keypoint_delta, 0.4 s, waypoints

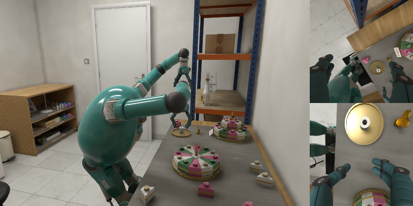R 154 429 1128, -1 100 -1, 100 1 -3, 50, tips 0 -34 146, 12 33 146, -12 33 147. L 206 247 1456, 1 100 1, 68 1 -73, 126, tips 0 75 145, 12 -74 147, -12 -74 147. Base. Camera 541, 0 25 97, 100 1 0

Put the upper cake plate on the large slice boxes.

R513521591497500502506500502t500500500i500500500m500501500 L500500500500500500500500500 B500500500
